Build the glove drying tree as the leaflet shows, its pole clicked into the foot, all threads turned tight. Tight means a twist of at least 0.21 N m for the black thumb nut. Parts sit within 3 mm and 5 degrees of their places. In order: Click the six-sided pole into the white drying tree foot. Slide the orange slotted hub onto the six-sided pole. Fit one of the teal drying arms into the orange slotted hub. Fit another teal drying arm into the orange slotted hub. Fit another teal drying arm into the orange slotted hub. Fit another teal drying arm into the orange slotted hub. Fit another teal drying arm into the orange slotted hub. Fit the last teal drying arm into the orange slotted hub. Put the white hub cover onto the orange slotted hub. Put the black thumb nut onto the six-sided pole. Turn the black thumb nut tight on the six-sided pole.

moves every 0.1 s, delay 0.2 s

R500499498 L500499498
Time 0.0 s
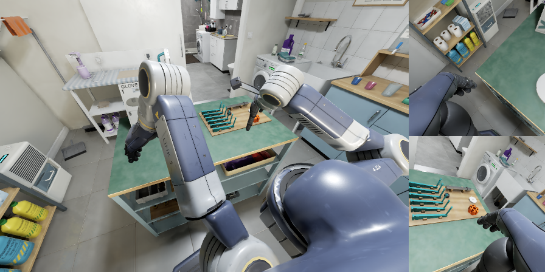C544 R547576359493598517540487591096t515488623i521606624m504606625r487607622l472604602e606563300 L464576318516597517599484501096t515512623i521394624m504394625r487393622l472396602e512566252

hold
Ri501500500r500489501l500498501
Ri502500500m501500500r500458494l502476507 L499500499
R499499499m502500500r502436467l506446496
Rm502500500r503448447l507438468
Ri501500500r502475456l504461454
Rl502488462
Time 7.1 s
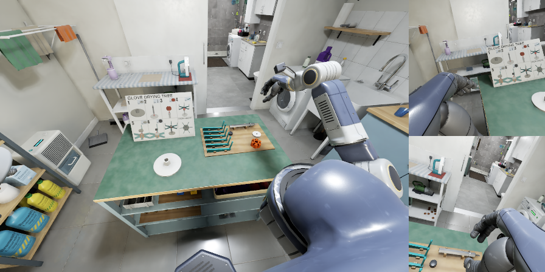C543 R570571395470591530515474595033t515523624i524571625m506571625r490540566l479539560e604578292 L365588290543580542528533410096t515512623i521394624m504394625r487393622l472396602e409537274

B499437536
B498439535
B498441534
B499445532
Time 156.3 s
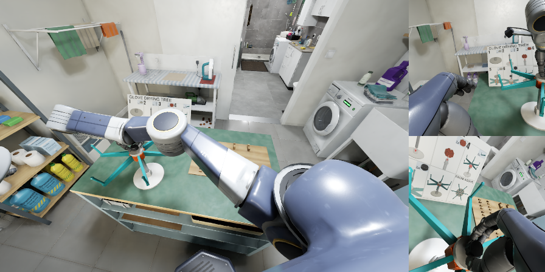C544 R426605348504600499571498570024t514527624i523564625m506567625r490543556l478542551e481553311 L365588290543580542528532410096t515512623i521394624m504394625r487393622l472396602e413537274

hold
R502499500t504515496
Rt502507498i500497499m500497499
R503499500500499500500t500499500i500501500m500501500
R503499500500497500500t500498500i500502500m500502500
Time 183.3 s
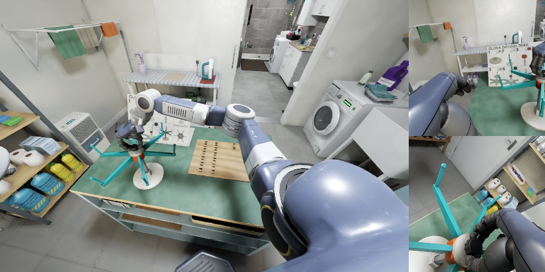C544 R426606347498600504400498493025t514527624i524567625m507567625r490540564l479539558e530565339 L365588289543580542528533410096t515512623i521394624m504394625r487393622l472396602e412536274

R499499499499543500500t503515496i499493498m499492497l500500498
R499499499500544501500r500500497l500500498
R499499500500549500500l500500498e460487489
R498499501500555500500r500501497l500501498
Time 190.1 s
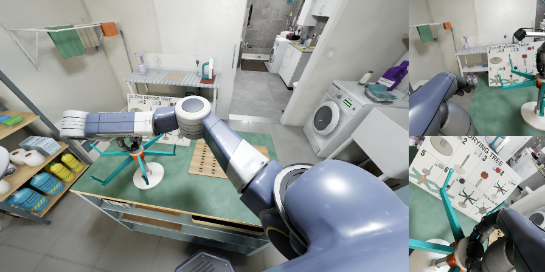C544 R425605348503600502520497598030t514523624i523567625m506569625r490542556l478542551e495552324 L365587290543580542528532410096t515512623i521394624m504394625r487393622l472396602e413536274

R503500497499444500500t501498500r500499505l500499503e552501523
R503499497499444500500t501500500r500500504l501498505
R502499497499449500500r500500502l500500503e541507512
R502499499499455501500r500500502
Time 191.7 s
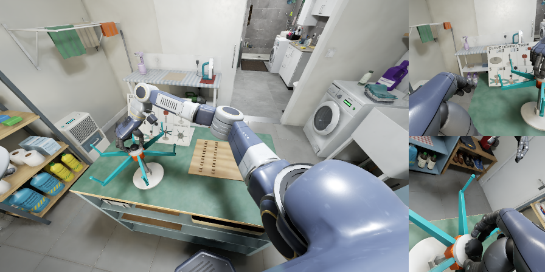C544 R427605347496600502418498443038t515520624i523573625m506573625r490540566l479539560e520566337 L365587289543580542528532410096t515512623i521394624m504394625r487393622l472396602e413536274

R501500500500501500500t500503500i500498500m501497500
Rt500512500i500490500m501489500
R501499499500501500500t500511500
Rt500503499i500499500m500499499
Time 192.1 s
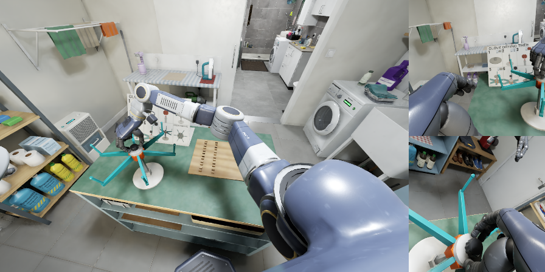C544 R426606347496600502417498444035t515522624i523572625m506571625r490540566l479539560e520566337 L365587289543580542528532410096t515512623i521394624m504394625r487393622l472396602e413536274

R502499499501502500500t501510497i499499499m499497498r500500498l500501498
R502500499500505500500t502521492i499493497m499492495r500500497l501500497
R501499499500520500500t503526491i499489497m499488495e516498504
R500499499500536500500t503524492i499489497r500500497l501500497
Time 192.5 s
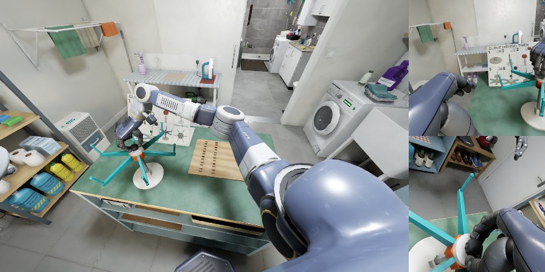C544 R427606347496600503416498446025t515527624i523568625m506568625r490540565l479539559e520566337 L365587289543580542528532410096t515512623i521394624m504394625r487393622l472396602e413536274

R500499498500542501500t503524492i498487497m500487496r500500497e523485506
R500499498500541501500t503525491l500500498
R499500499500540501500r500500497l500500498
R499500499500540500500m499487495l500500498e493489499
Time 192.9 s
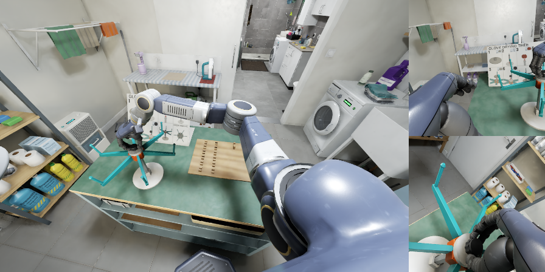C544 R426605347498600504400498495023t515529624i524567625m506566625r490540561l479539555e529562340 L365587289543580542528532410096t515512623i521394624m504394625r487393622l472396602e412536274

R499500499500541500500e484509498
R499500500500536501500r500501498l500501498e481519497 Le500501501
R499500500500520501500
hold
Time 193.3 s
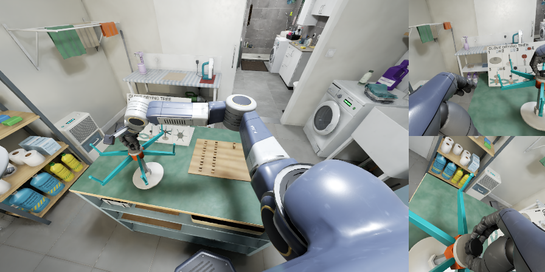C544 R426605347500600505414497552023t514528624i523566625m506565625r490540559l479539553e528558340 L365587290543580542528532410096t515512623i521394624m504394625r487393622l472396602e412536274

Rt505527490m500489495r500501499l500501499
R500500501
R500500501499509500500
R499501501499530500500r500501499l500501499
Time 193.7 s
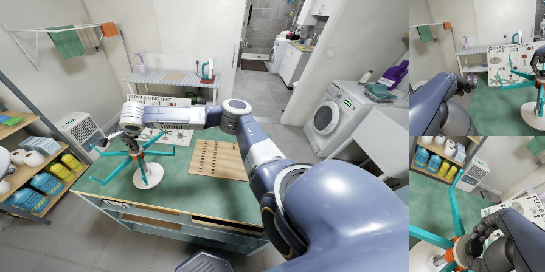C544 R426606347500600505420497560023t514528624i523565625m506565625r490541557l478541552e525561339 L365587290543580542528533410096t515512623i521394624m504394625r487393622l472396602e412536274

R499501501499548499500
R499500501500556500500e449494482
R499500502501548500500
R500500501500526499500
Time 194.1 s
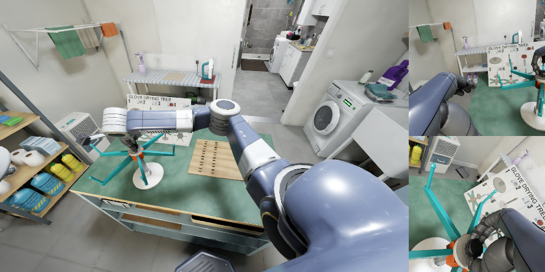C543 R425606348502600503459498591023t512527624i523565625m506565625r490542556l478542551e516560337 L365587290543580542528533410096t515512623i521394624m504394625r487393622l472396602e412536274

R502500501500509499500t511528490i499492497r499501500
Rt513529490
hold
R502500502499506500500
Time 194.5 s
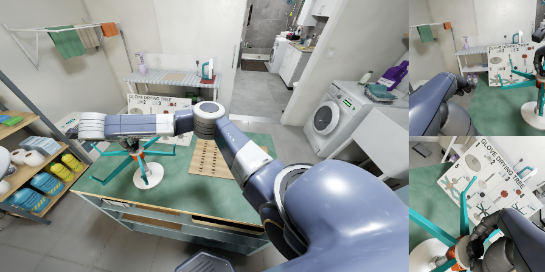C543 R425606348503600503491497600023t509527623i523563624m507566625r490543556l478542551e504559332 L365587290543580542528532410096t515512623i521394624m504394625r487393622l472396602e413536274

R502500502499520500500e481498489
R502500502500531500500t512529490
R502500502500535499500
R503500502499531499500
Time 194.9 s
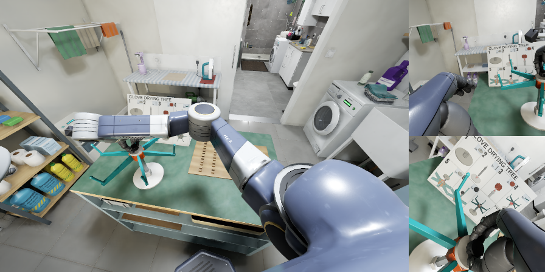C543 R425606348503600502510498600022t511528624i524563624m507566625r490543556l478542551e501559330 L365588290543580542528533410096t515512623i521394624m504394625r487393622l472396602e412537274

R504500501499517500500t512528490m499486495
R505500501500506500500
hold
Rt513527490
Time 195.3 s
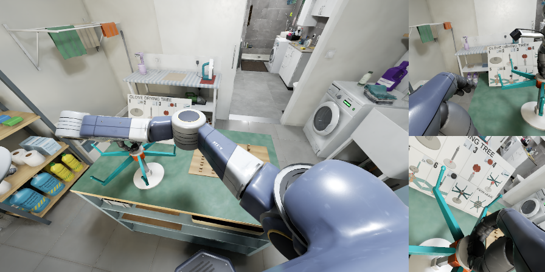C543 R425606348503600501541498591021t511529624i523562624m507567625r490543556l478542551e491560322 L365588290543580542528533410096t515512623i521394624m504394625r487393622l472396602e413537274

R504500501t509517495i499496499m499491497
Rt501503500i500499500m500498500
Rt500499500i500501500m500501500
Rt500498500i500503500m500503500
Rt501498499i500504500m500504500
Rt502495500i500507501m500507500r500499501l500499501
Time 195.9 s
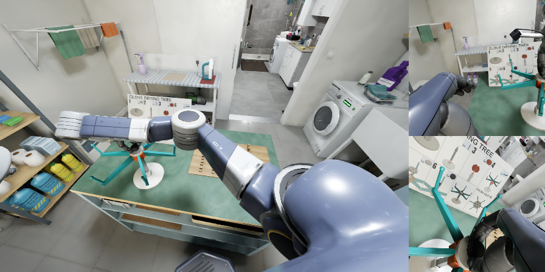C543 R425606348503600502542497591024t510526624i524562624m507567625r490543556l478542551e491560322 L365588290543580542528533410096t515512623i521394624m504394625r487393622l472396602e413537274

Rt503486500i500516501m500513500r500500503
Rt504485500m499510500r500499504l501498505
Rt503491500r501497505l501499504
Rt501499500i500504500r500498506l501499506
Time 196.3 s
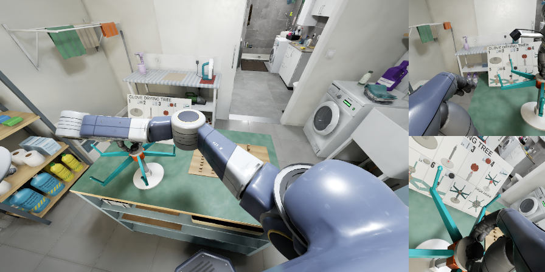C544 R425606348503600501543497590039t512519624i524571625m507575625r490542557l478541551e491560321 L365588290543580542528532410096t515512623i521394624m504394625r487393622l472396602e413537274

hold
Rt500502500r500501503l501499504
Rr500500502l500500502
Rl500500501
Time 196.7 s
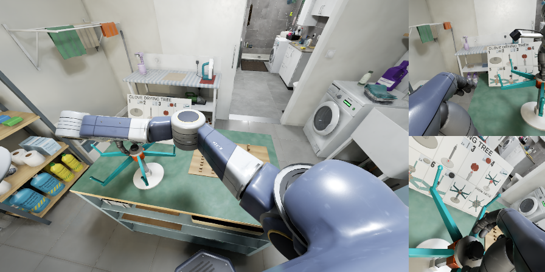C544 R425607348504600501543498590055t515511624i524581625m507581625r490540564l479540557e491560321 L365588289543580542528532410096t515512623i521394624m504394625r487393622l472396602e413537274

R502497499500499500500
R502493499500495500500
R503486500500490500500
R506479500500484500500e516487513
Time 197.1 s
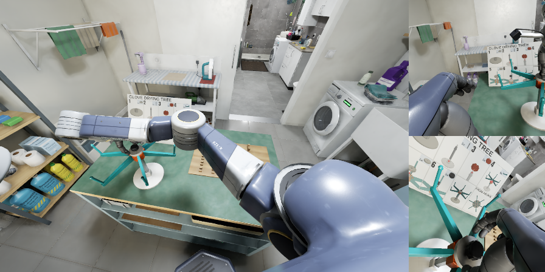C544 R426606348504600501541498591055t515512624i524581625m507581625r490540566l478539559e491560321 L365588289543580542528532410096t515512623i521394624m504394625r487393622l472396602e413537274

R513475500500479500500e529485520
R527475502499474500500e546488528
R539477503499471500500e558491530
R546479503500470501500e568494527
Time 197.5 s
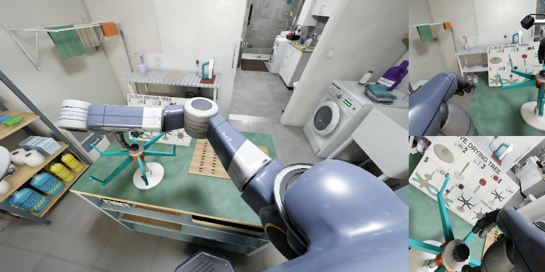C544 R429596348504600502515497599055t515512624i524581625m507581625r490540566l478539559e499554328 L365587290543580542528532410096t515512623i521394624m504394625r487393622l472396602e413536274

R544482502500473500500e565498519
R533486501500480500500e548500510
R520492499499488500500e529499504
R508496499499495500500e512499501
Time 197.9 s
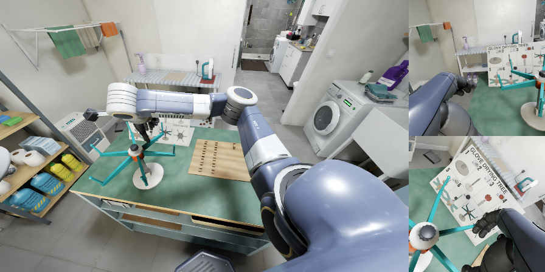C544 R447588350502600504474497596055t515512624i524581625m506581625r490540566l478539559e526551339 L365587289543580542528532410096t515512623i521394624m504394625r487393622l472396602e412536274

Re501500500
hold
R501500499500500500500
R502500499
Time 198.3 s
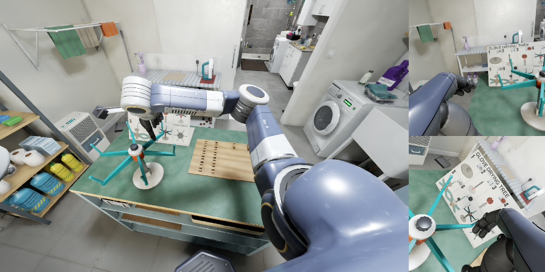C544 R450586350502600503467498594055t515512624i524581625m506581625r490540566l478539559e534551340 L365587290543580542528532410096t515512623i521394624m504394625r487393622l472396602e413536274

hold
hold
hold
hold
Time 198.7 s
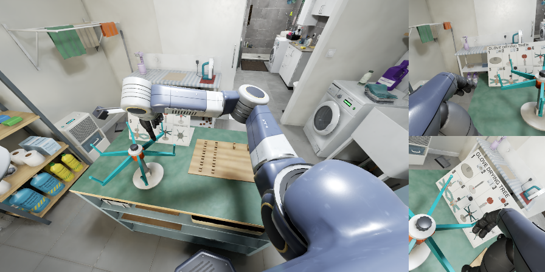C544 R450587350502600503466498594055t515512624i524581625m506581625r490540566l478539559e534551340 L365587289543580542528532410096t515512623i521394624m504394625r487393622l472396602e412536274

hold
hold
hold
hold
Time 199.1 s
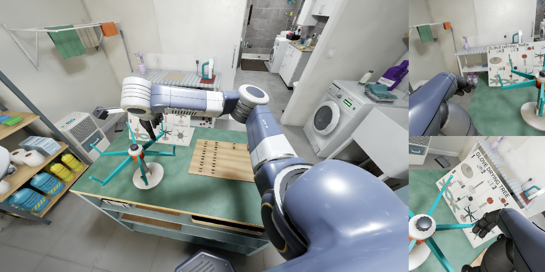C544 R450587350502600503467498594055t515512624i524581625m506581625r490540566l478539559e534551340 L365587290543580542528532410096t515512623i521394624m504394625r487393622l472396602e412536274

hold
hold
hold
hold
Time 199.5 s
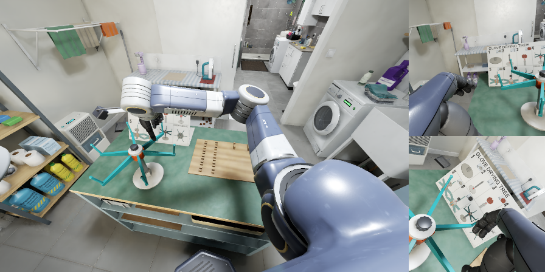C544 R450587350502600503467498594055t515512624i524581625m506581625r490540566l478539559e534551340 L365587290543580542528532410096t515512623i521394624m504394625r487393622l472396602e412536274

done
